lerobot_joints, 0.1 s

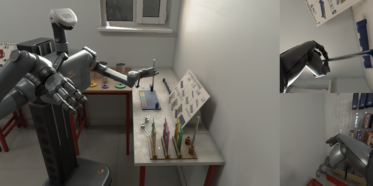R joints -30 66 80 144 -117 82 -97, 392 -376 442, 75 11 -65, 45 -81 39, 96, tips 17 -13 122, 29 106 123, 6 107 125, -18 107 121. L joints -32 53 5 112 -56 -55 42, 431 600 189, 14 98 -13, -93 9 -35, 0, tips 17 -34 107, 25 -55 109, 6 -45 63, -14 -43 56. Torso joints 638. Base. Camera 727 -860 772, -24 85 -47, 96 29 3
{"right_j1.pos": -30.2, "right_j2.pos": 65.6, "right_j3.pos": 79.7, "right_j4.pos": 143.6, "right_j5.pos": -116.5, "right_j6.pos": 82.5, "right_j7.pos": -96.9, "right_grip.pos": 100, "right_thumb_x.pos": 16.8, "right_thumb_y.pos": -12.7, "right_thumb_z.pos": 121.9, "right_index_x.pos": 29.1, "right_index_y.pos": 106.0, "right_index_z.pos": 123.5, "right_middle_x.pos": 5.6, "right_middle_y.pos": 107.0, "right_middle_z.pos": 124.6, "right_ring_x.pos": -18.0, "right_ring_y.pos": 106.8, "right_ring_z.pos": 121.1, "left_j1.pos": -32.1, "left_j2.pos": 53.2, "left_j3.pos": 5.3, "left_j4.pos": 112.0, "left_j5.pos": -56.1, "left_j6.pos": -55.5, "left_j7.pos": 41.5, "left_grip.pos": 0, "left_thumb_x.pos": 16.6, "left_thumb_y.pos": -33.9, "left_thumb_z.pos": 107.4, "left_index_x.pos": 24.6, "left_index_y.pos": -54.6, "left_index_z.pos": 109.1, "left_middle_x.pos": 5.6, "left_middle_y.pos": -45.1, "left_middle_z.pos": 63.4, "left_ring_x.pos": -13.6, "left_ring_y.pos": -42.8, "left_ring_z.pos": 56.1, "t1.pos": 637.7, "forward.pos": 0.0, "left.pos": 0.0, "turn_left.pos": 0.0}

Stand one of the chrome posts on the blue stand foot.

{"right_j1.pos": -30.1, "right_j2.pos": 65.9, "right_j3.pos": 79.6, "right_j4.pos": 143.6, "right_j5.pos": -116.6, "right_j6.pos": 82.6, "right_j7.pos": -96.7, "right_grip.pos": 100, "right_thumb_x.pos": 16.8, "right_thumb_y.pos": -12.7, "right_thumb_z.pos": 121.9, "right_index_x.pos": 29.1, "right_index_y.pos": 105.9, "right_index_z.pos": 123.5, "right_middle_x.pos": 5.6, "right_middle_y.pos": 107.0, "right_middle_z.pos": 124.6, "right_ring_x.pos": -18.0, "right_ring_y.pos": 106.8, "right_ring_z.pos": 121.1, "left_j1.pos": -32.3, "left_j2.pos": 53.1, "left_j3.pos": 5.3, "left_j4.pos": 111.9, "left_j5.pos": -56.1, "left_j6.pos": -55.3, "left_j7.pos": 41.7, "left_grip.pos": 0, "left_thumb_x.pos": 19.4, "left_thumb_y.pos": -39.6, "left_thumb_z.pos": 105.4, "left_index_x.pos": 23.7, "left_index_y.pos": -46.2, "left_index_z.pos": 103.3, "left_middle_x.pos": 5.6, "left_middle_y.pos": -45.2, "left_middle_z.pos": 63.5, "left_ring_x.pos": -13.5, "left_ring_y.pos": -42.8, "left_ring_z.pos": 56.0, "t1.pos": 637.5, "forward.pos": 0.0, "left.pos": 0.0, "turn_left.pos": 0.0}
